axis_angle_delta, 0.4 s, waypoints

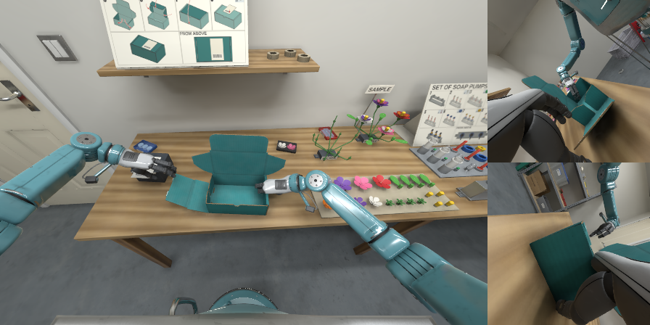R 504 -82 18, 43 26 -86, -8 96 25, 8, tips 14 35 123, 21 58 124, 5 58 124. L 504 291 119, 15 -38 -91, 9 92 -37, 70, tips 15 -4 124, 21 -90 126, 4 -89 125. Base. Head 0 48. Camera 144 0 586, 67 0 -74, 0 -100 0

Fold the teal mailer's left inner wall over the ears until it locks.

right position: -0.1 -0.1 -1.0; rotation: -0.44 -0.90 0.05 0.9; gripper: 0.0; thumb: 0.1 0.4 -0.1; index: 0.0 -0.1 0.0; middle: 0.0 0.0 0.0
left position: 0.4 3.0 -2.0; rotation: -0.97 -0.04 -0.25 5.1; gripper: 5.1; thumb: 0.0 -1.0 0.0; index: 0.0 1.0 0.0; middle: 0.0 1.0 0.0
base: 0.0 0.0 0.0
head: -0.1 -0.2
